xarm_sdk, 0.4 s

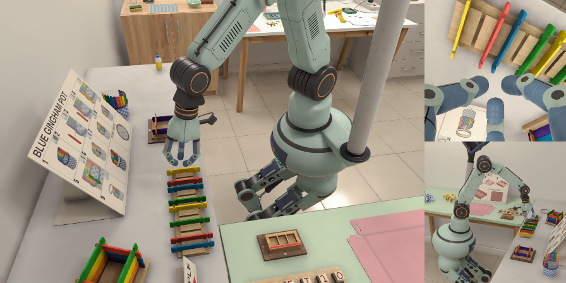R 438 169 128, 17 7 -98, 16 98 10, 15, tips 0 -16 146, 14 8 147, -13 8 146. Base. Camera 481 720 674, -18 -73 -66, -97 23 1
arm.set_servo_cartesian([438.0, 169.5, 127.7, 174.4, 9.0, 170.1])
arm.set_gripper_position(92)
arm.move_thumb(0.0, -15.9, 146.2)
arm.move_index(13.7, 7.5, 146.5)
arm.move_middle(-13.4, 7.9, 146.2)
base.move(0.0, 0.0, 0.0)

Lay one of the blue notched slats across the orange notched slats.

arm.set_servo_cartesian([433.6, 189.7, 80.8, 180.1, 0.3, 176.2])
arm.set_gripper_position(93)
arm.move_thumb(0.0, -15.5, 146.0)
arm.move_index(13.1, 8.4, 146.4)
arm.move_middle(-13.1, 8.1, 146.4)
base.move(-0.2, -0.1, 0.0)
